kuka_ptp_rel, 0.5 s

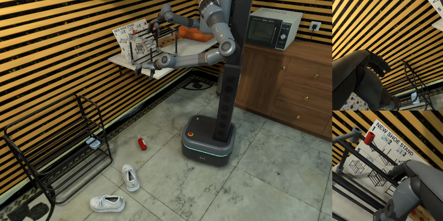R joints 25 26 -40 115 -1 -96 64, 558 -107 1049, 7 -2 -100, 96 -27 7, 77, tips 17 3 124, 28 98 125, 6 96 125, -17 97 121. L joints -47 47 3 123 6 -12 39, 399 418 954, 40 -1 -92, -92 1 -40, 60, tips 17 -9 124, 27 -85 125, 6 -85 125, -16 -85 121. Torso joints 784. Base. Camera -220 1557 1642, 31 -74 -60, -93 -37 -2

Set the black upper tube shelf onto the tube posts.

R: PTP_REL {A1 0.66, A2 -0.79, A3 -0.71, A4 -1.27, A5 -0.37, A6 0.22, A7 0.45}
R: GRIP(62.5)
L: PTP_REL {A1 0.07, A2 0.12, A3 0.00, A4 -0.16, A5 0.13, A6 0.10, A7 0.03}
L: GRIP(60.0)
